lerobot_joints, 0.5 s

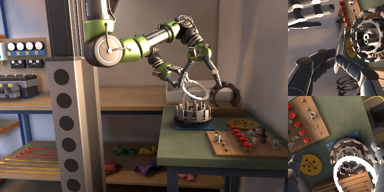R joints -40 -6 116 -38 -91 -130, 403 -52 1043, 0 -11 -99, -94 34 -4, 126, tips 0 -75 146, 12 74 147, -12 74 147. L joints -23 -40 126 1 -55 -16, 354 77 1038, 78 -52 -34, -21 30 -93, 0, tips 0 7 144, 12 -6 146, -12 -6 147. Torso joints 811. Base. Camera 296 -873 1167, -13 97 -20, 99 12 -3
{"right_j1.pos": -40.2, "right_j2.pos": -5.5, "right_j3.pos": 116.4, "right_j4.pos": -38.2, "right_j5.pos": -90.6, "right_j6.pos": -129.7, "right_grip.pos": 100, "right_thumb_x.pos": 0.0, "right_thumb_y.pos": -74.9, "right_thumb_z.pos": 145.6, "right_index_x.pos": 11.5, "right_index_y.pos": 73.7, "right_index_z.pos": 146.7, "right_middle_x.pos": -11.5, "right_middle_y.pos": 73.7, "right_middle_z.pos": 146.7, "left_j1.pos": -22.9, "left_j2.pos": -40.4, "left_j3.pos": 126.3, "left_j4.pos": 0.7, "left_j5.pos": -55.3, "left_j6.pos": -15.9, "left_grip.pos": 0, "left_thumb_x.pos": 0.0, "left_thumb_y.pos": 6.7, "left_thumb_z.pos": 144.1, "left_index_x.pos": 11.5, "left_index_y.pos": -6.0, "left_index_z.pos": 146.3, "left_middle_x.pos": -11.5, "left_middle_y.pos": -6.0, "left_middle_z.pos": 146.6, "t1.pos": 810.5, "forward.pos": 0.0, "left.pos": 0.0, "turn_left.pos": 0.0}

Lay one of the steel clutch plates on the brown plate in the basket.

{"right_j1.pos": -40.2, "right_j2.pos": -5.6, "right_j3.pos": 116.5, "right_j4.pos": -38.2, "right_j5.pos": -90.5, "right_j6.pos": -129.7, "right_grip.pos": 100, "right_thumb_x.pos": 0.0, "right_thumb_y.pos": -74.8, "right_thumb_z.pos": 145.6, "right_index_x.pos": 11.5, "right_index_y.pos": 73.6, "right_index_z.pos": 146.8, "right_middle_x.pos": -11.5, "right_middle_y.pos": 73.6, "right_middle_z.pos": 146.8, "left_j1.pos": -37.9, "left_j2.pos": -41.4, "left_j3.pos": 115.2, "left_j4.pos": -9.3, "left_j5.pos": -33.8, "left_j6.pos": 14.0, "left_grip.pos": 0, "left_thumb_x.pos": 0.0, "left_thumb_y.pos": -15.4, "left_thumb_z.pos": 131.9, "left_index_x.pos": 11.5, "left_index_y.pos": 13.1, "left_index_z.pos": 136.3, "left_middle_x.pos": -11.5, "left_middle_y.pos": 15.0, "left_middle_z.pos": 134.6, "t1.pos": 810.6, "forward.pos": 0.0, "left.pos": 0.0, "turn_left.pos": 0.0}
